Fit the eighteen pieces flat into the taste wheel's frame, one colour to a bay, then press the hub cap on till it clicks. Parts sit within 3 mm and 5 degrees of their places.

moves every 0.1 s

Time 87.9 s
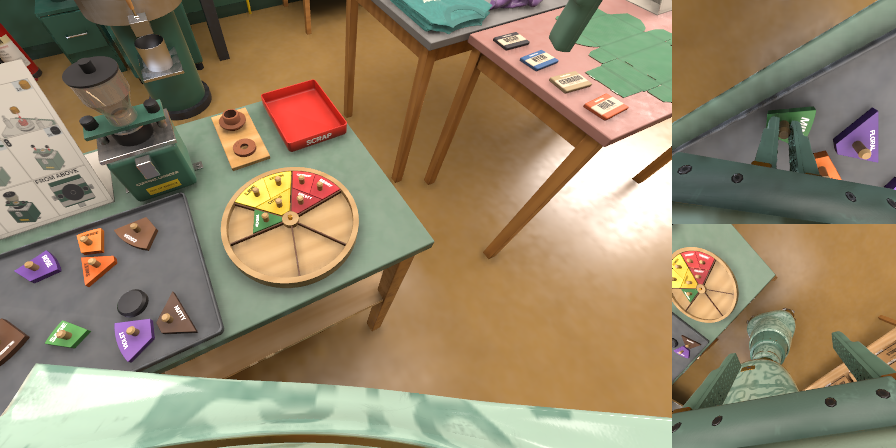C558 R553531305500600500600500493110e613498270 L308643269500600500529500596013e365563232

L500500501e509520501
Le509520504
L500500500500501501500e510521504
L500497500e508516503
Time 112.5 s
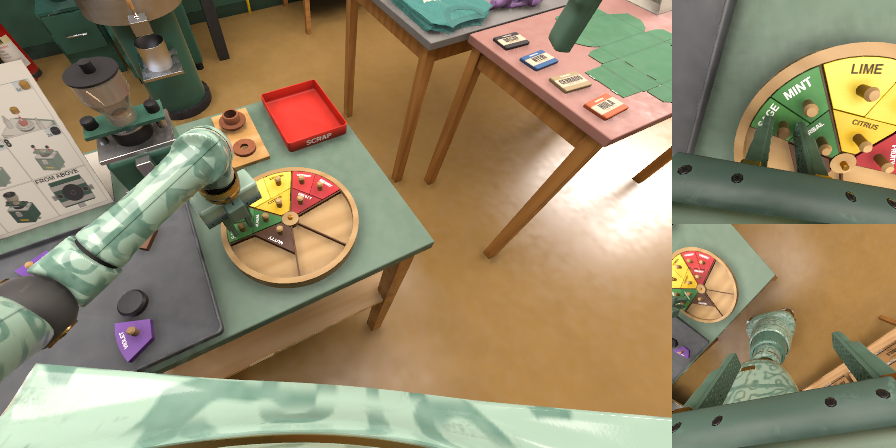C558 R553531305500600500600500493110e613498270 L448643335500600500578500563025e406595278

L499491499
L499485500
L499480499
L493481498500498501500
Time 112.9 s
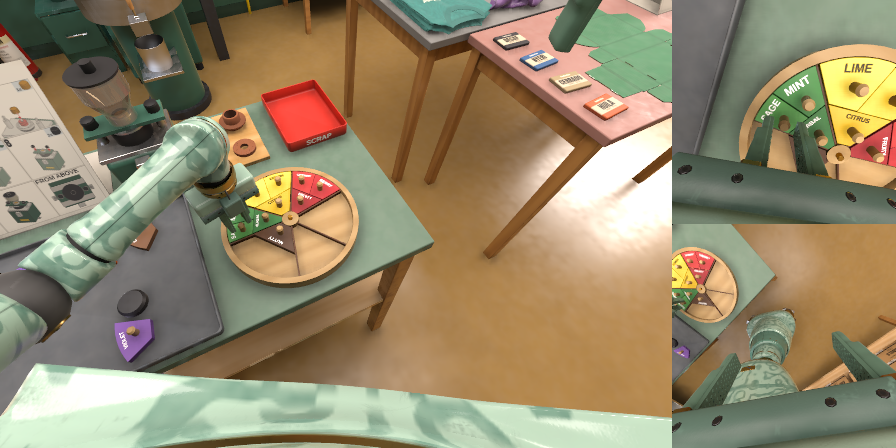C558 R553531305500600500600500493110e613498270 L448638335500600501578499563025e404593279

L483487496500496500500
L469494492500493500503
L455498488499489500500e470493477
L445500485499487500500e466490470
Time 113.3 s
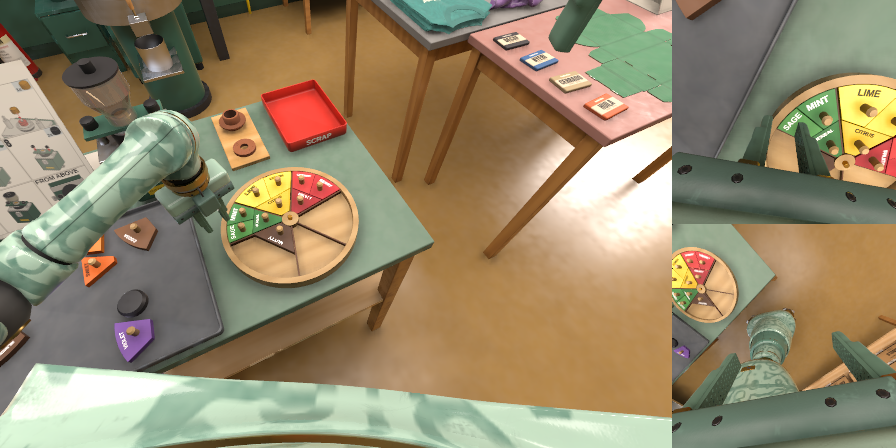C558 R553531305500600500600500493110e613498270 L436634332500600501571500571028e394589274

L442500482500486499500e463486466
L441500479500486500500e463482464
L442501476499486500500e466479463
L443501474499485500500e469475462
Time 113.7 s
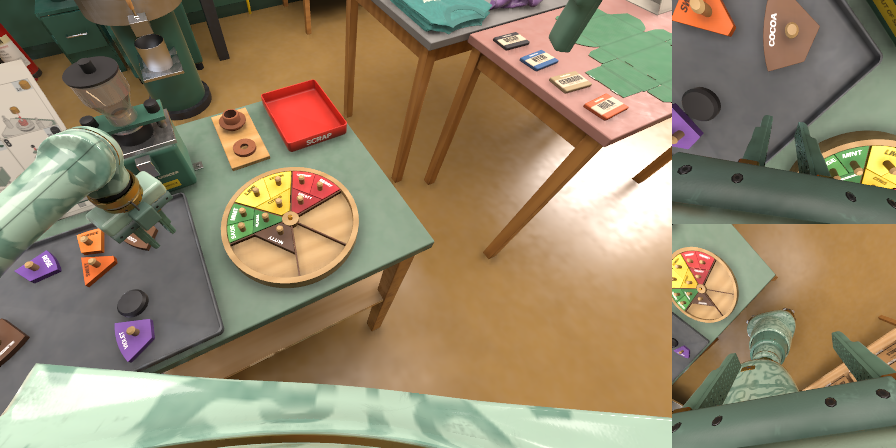C558 R553531305500600500600500493110e613498270 L411634324500600501555499584028e379582259

L444500472499485500500e471471462
L445500470500485500500e475469462
L447500468500485500500e480471461
L447501466499485501500e488479459
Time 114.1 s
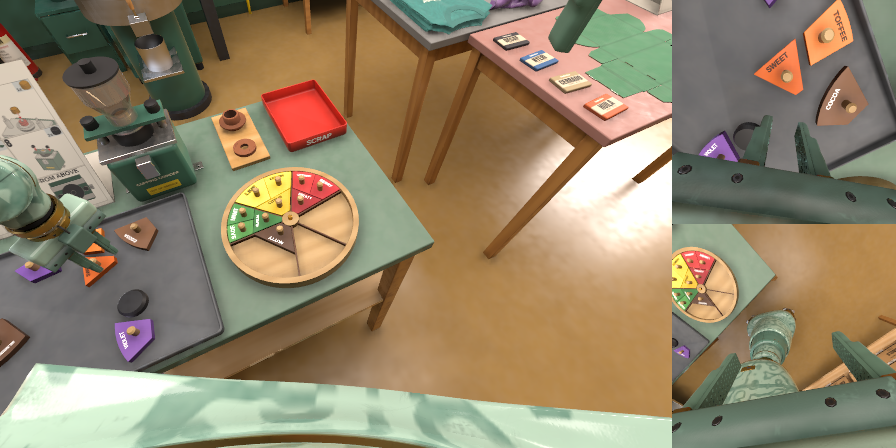C558 R553531305500600500600500493110e613498270 L387634312501600501535499594028e368570242

L449501464499486501500e497491458
L450501461499485500500e505502456
L452501459499485500500e510507458
L453501457499486501500e512507461
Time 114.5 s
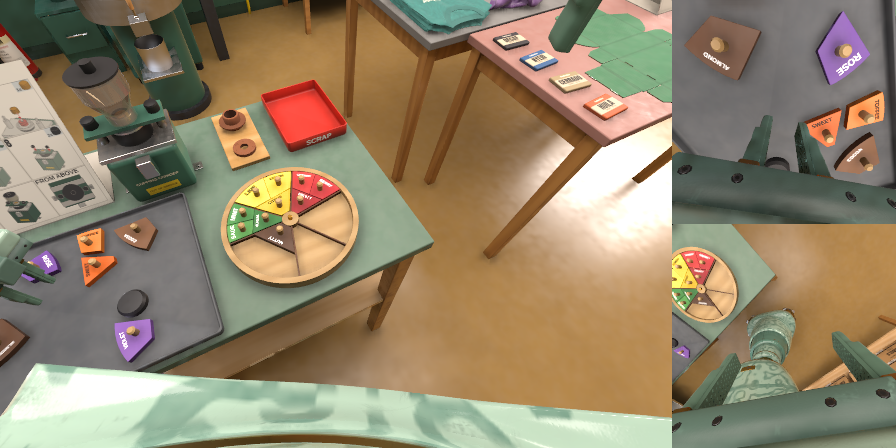C558 R553531305500600500600500493110e613498270 L366633296501600501514499599028e369569224

L458502458499487501500e512506467
L464502462499488501500
L473502469499491500500
L483503479499494500500
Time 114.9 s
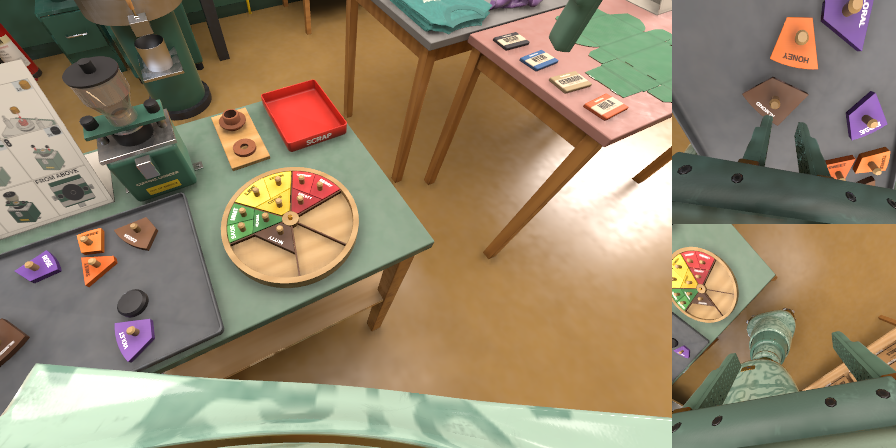C558 R553531305500600500600500493110e613498270 L351633281500600501498499600028e373570212

L491504488499496500500
L497504495
hold
hold
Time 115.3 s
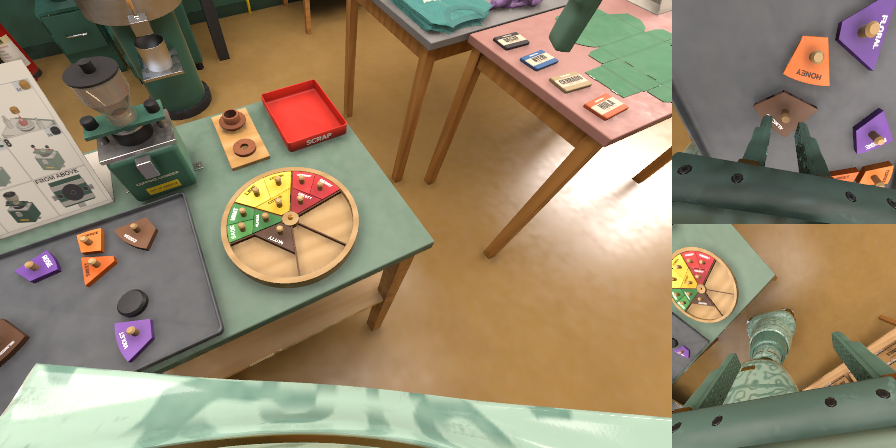C558 R553531305500600500600500493110e613498270 L348635278500600501495499600028e374571211

hold
L500503500
L501507501
L501514501
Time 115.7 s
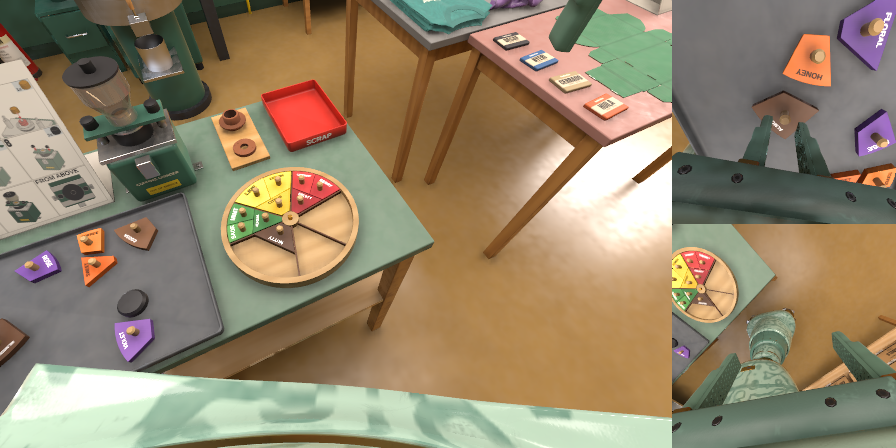C558 R553531305500600500600500493110e613498270 L348637279500600500495500600028e374572211

L501518501
L501518501
L500514500
L500508500
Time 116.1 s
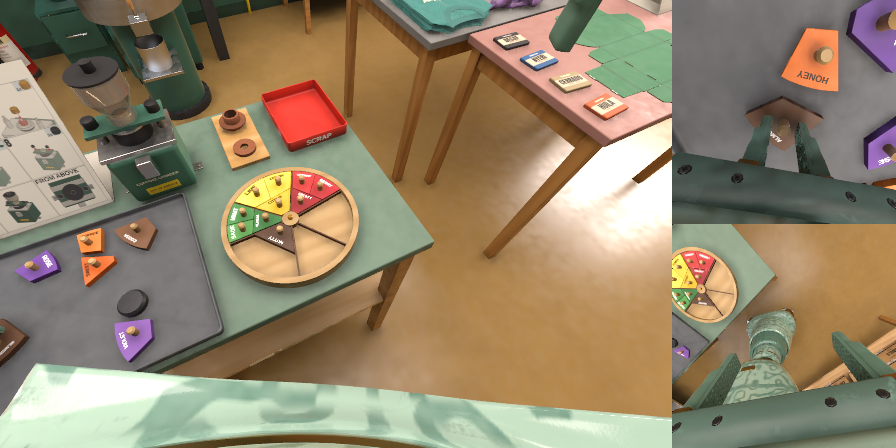C558 R553531305500600500600500493110e613498270 L348644279500600500495500600028e375575213

L500504500500500500472
L500501500
hold
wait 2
L500495500
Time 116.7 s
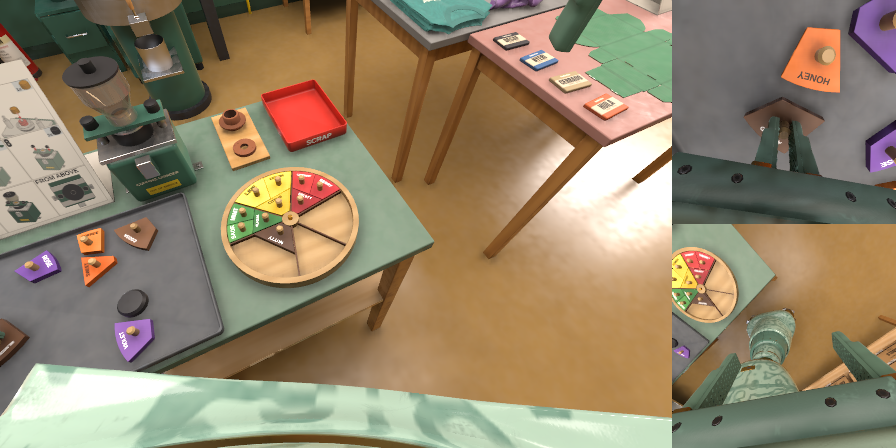C558 R553531305500600500600500493110e613498270 L348644279500600500495500600013e376575213

L500488499
L500477499
L501470499e495488495
L507472500500503500500
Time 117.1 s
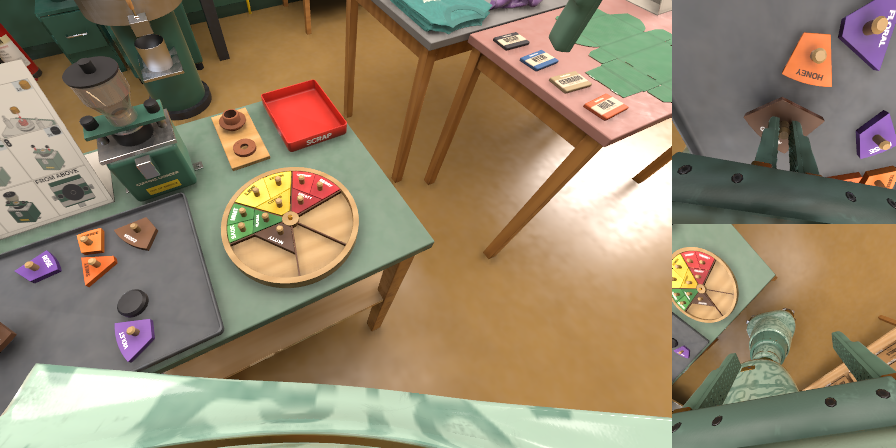C558 R553531305500600500600500493110e613498270 L349638279500600501495499600013e374572211

L515477502500507500500
L529486505499514500500
L543494508499519500500
L553498511500524500500
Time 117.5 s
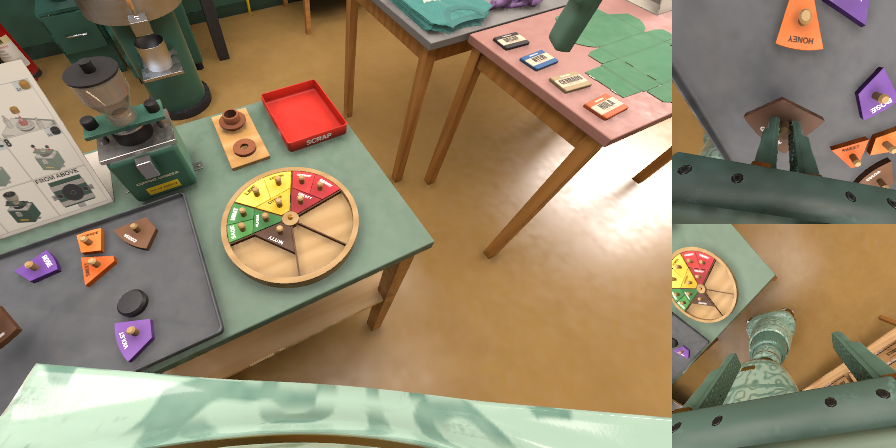C558 R553531305500600500600500493110e613498270 L358630280499600500509500600013e373568210

L559498514500527500500e496501510
L560499516500528500500
L561500518500528499500
L560499521500528499500
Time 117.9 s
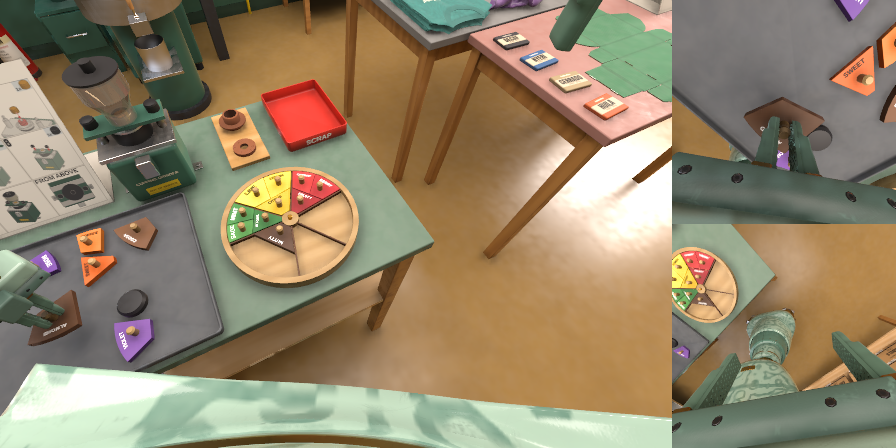C558 R553531305500600500600500493110e613498270 L385629287498600500551501586013e370568217

L560499522501528499500e486492548
L554499521501526499500e491495550
L549499520500524499500e499506548
L545499521500523499500e512526542
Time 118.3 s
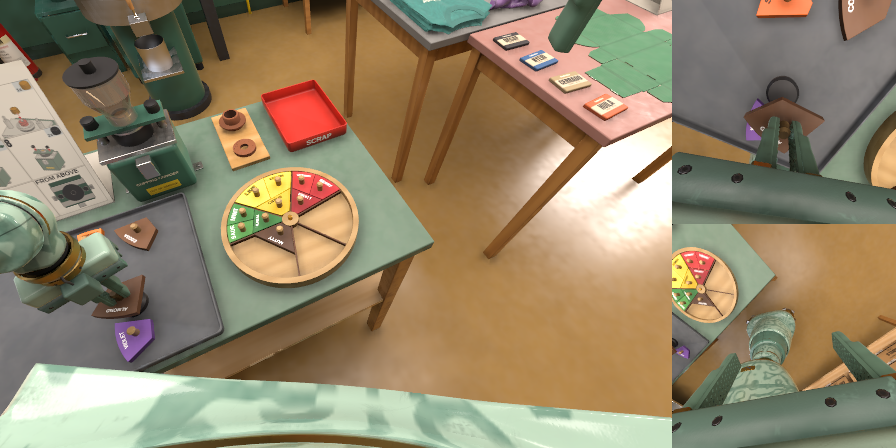C558 R553531305500600500600500493110e613498270 L408630296498600500579502561013e366566238

L548499525501525498500e523539541
L552499528501526499500e531542544
L553498530501527500500e537538547
L553498532501528500500e541532548
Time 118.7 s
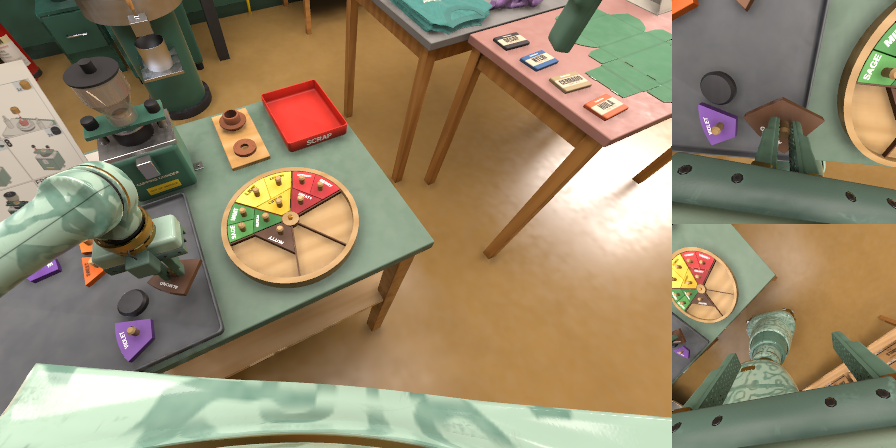C558 R553531305500600500600500493110e613498270 L429630307499600500596501528013e379583257

L552498533501528499500e544525547
L548499532501525499500e543519541
L540501528501521500500e539514531
L531506522501516500500
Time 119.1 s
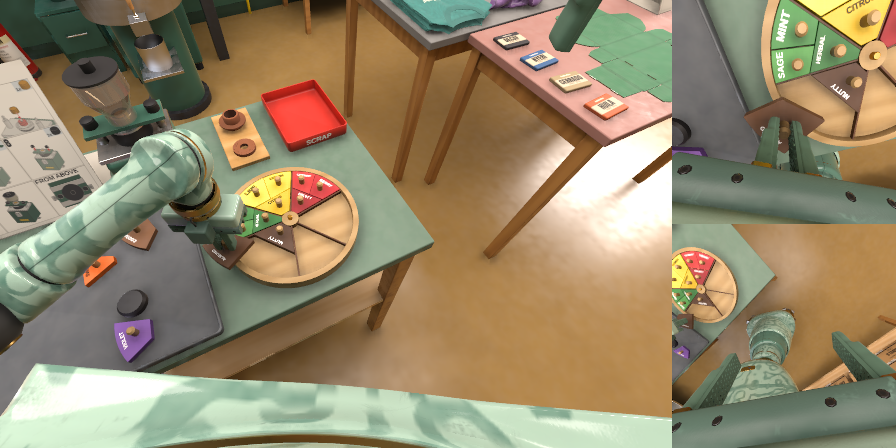C558 R553531305500600500600500493110e613498270 L449630320499600500600501491013e396591274

L520513514501511499500
L510518507501506499500
L503517502
L500514500
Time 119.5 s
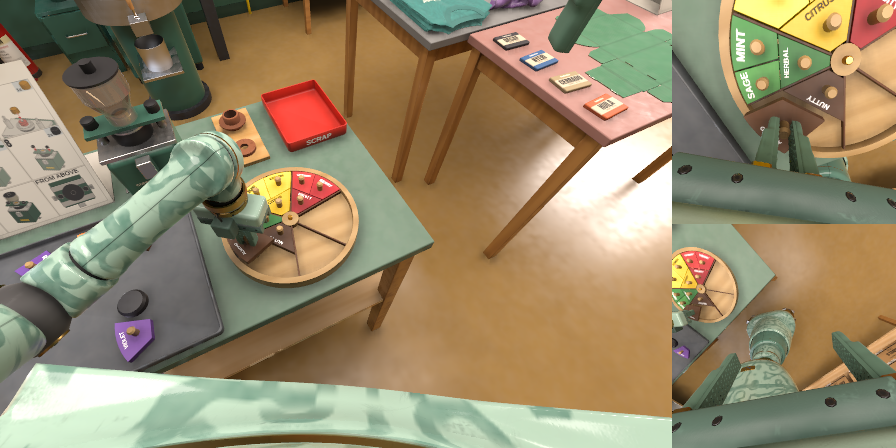C558 R553531305500600500600500493110e613498270 L455636324500600500598500480013e405596275

L499508500
hold
L499501499
hold
